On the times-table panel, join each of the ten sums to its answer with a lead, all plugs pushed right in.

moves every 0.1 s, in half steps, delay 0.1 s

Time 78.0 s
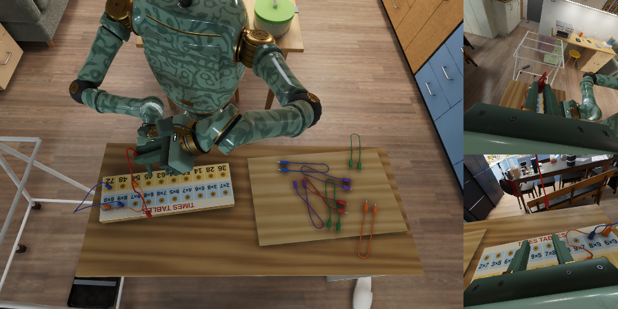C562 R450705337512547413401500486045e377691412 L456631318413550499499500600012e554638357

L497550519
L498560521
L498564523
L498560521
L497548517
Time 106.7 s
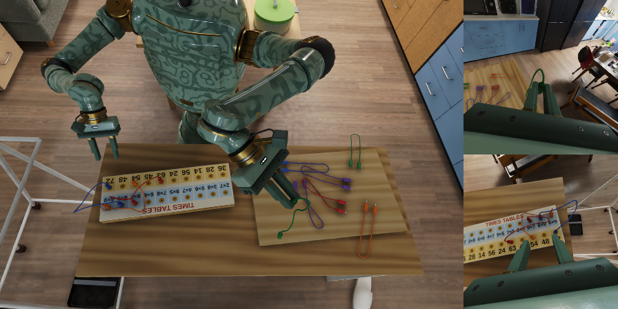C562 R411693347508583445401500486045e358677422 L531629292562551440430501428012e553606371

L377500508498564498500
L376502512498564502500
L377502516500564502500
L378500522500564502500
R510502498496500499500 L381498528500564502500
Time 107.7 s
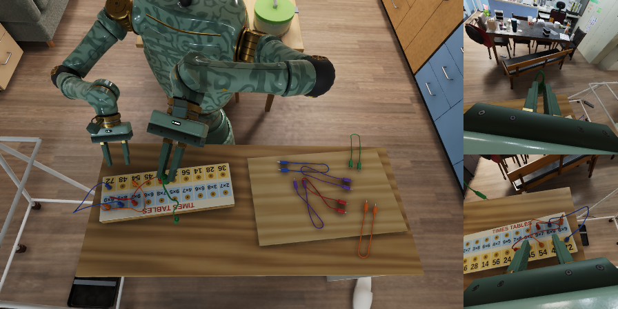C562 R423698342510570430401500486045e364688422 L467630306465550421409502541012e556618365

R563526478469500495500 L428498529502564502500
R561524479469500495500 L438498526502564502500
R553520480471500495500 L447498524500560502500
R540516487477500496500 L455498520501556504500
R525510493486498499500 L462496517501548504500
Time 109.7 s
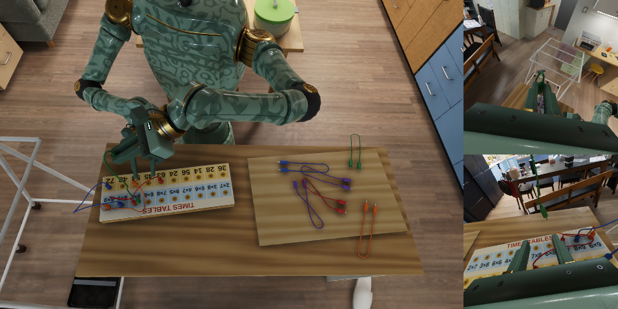C562 R439705336513547413401500485045e375701423 L444630317418550473469500595012e551631358

hold
hold
hold
hold
hold
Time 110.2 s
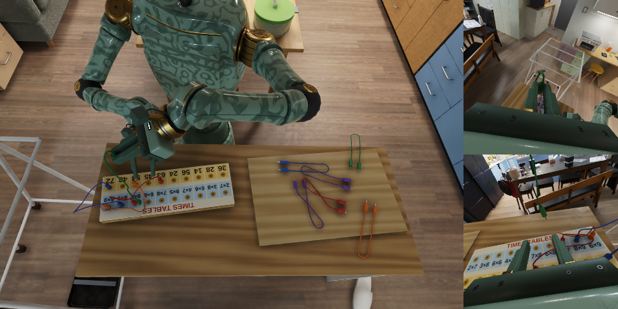C562 R439705336513547413401500485045e375701423 L444630317418550473469500595012e551631358

hold
hold
hold
hold
hold
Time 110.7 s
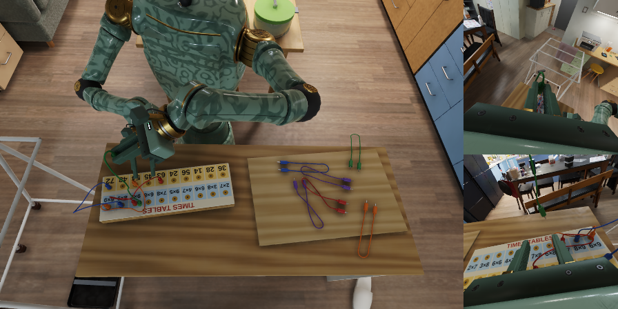C562 R439705336513547413401500485045e375701423 L444630317418550473469500595012e551631358

hold
hold
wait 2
R499494484502500500500
R500488465504502501500
R500480445506502501500e522476462
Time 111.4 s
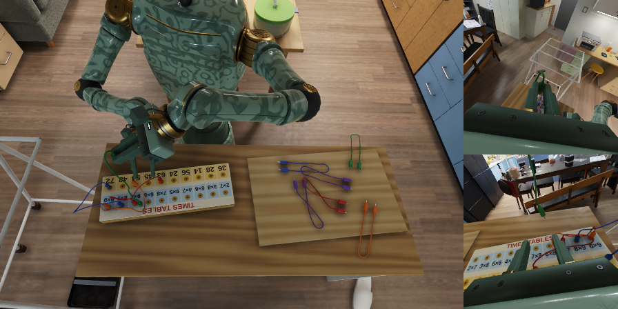C562 R439704333513548413401500486045e376699420 L444630317418550473469500595012e551631358

R499478429508500501500e526468455
R501488425508500501500
R501500427506500501500
R502510445
R504512467500500500460
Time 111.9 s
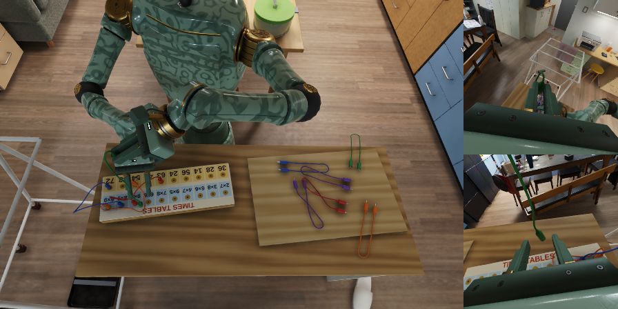C562 R439702314512554417401500486045e384691409 L444630317418550473469500595012e551631358

R501508486498500500460
R500502498498500500460
R500500502500500500500
hold
hold
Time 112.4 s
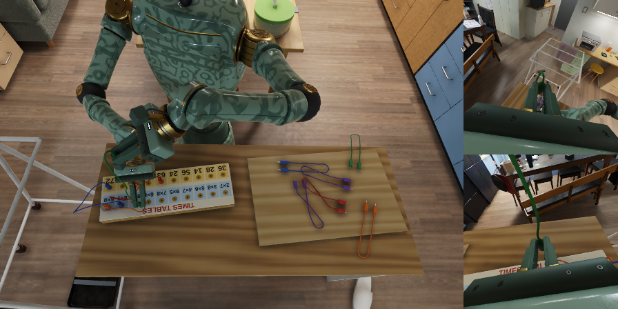C562 R439703311512554416401500486013e385691408 L444630317418550473469500595013e551631358

R498498502 L500502500
R486498513 L497516496
R472498527498500500500 L496532491
R455498543496500499500 L491552485
R437498558494500499500 L488572480
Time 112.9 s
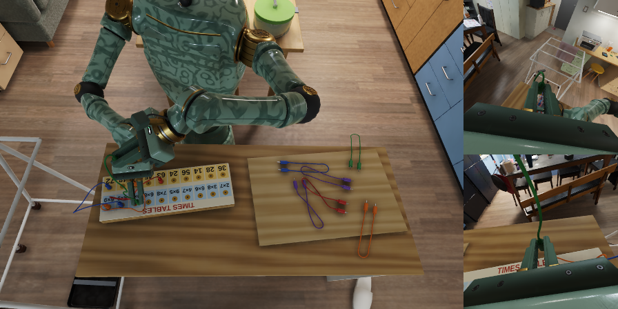C562 R435703315512553416401500486013e378692414 L444635315418550473469500595013e551635357

R425498568494500499500 L485592474
R420504575496500499500e422512583 L482608471
R429528568496500499500 L482616467
R443554553496500499500 L481620465
R469570530 L482616467
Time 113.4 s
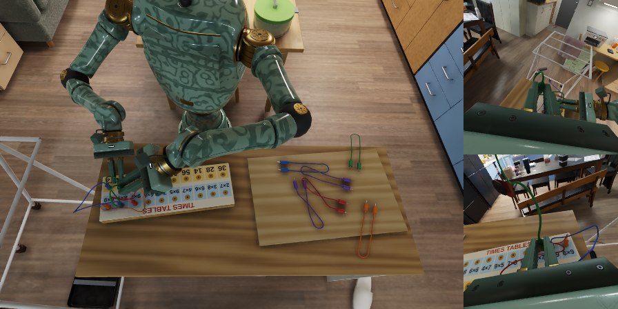C562 R416707333512548413401500486013e360697435 L439664307418550473469500595013e547650353

R490572512 L484610468500498500500
R498556502 L487594472
R500538500 L490578477
R500518502 L491556485
R502504502 L494536491
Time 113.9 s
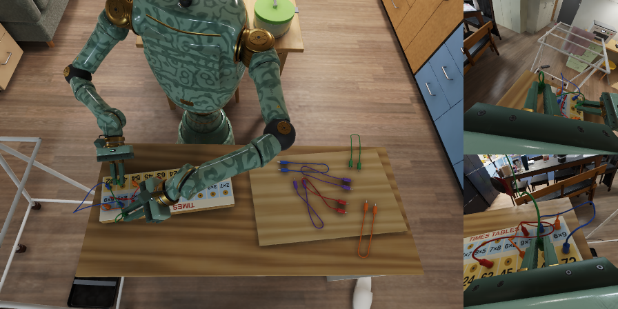C562 R413722336512547413401500486013e361701440 L435691299418550473468500595013e541664353

L499518494
hold
hold
hold
R498500502
R497502505498500500500
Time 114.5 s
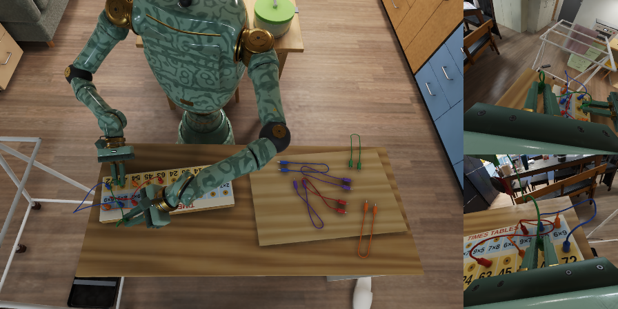C562 R413722336512547413401500486013e361701440 L434694298418550473468500595013e540665353

R495506505
R496508503
R498510502
R500510502
R500510500
